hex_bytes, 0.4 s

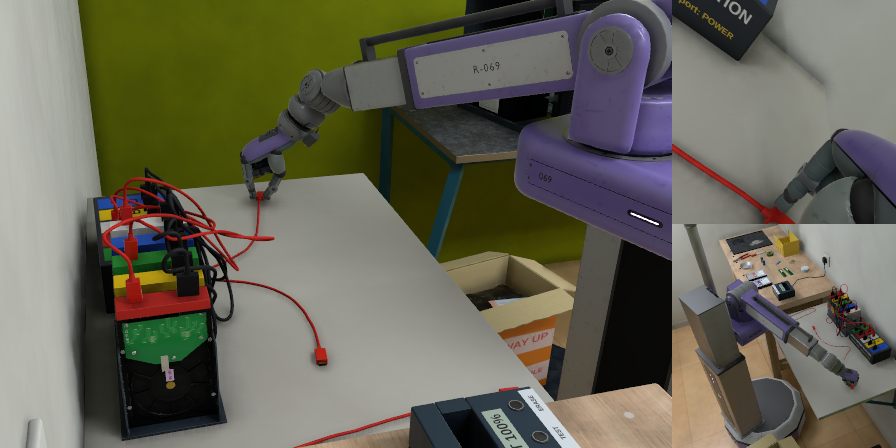R -131 584 1354, -1 100 9, -100 -1 1, 0, tips 15 39 121, 16 64 122, 7 33 70, -8 28 65, -17 31 56. Base. Camera 604, 1 43 90, 100 -2 0

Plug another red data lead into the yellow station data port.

8057F582D7FE8027E3FFE7EB76D83D7EC8928258008008008008008007F97FE7F0800800800
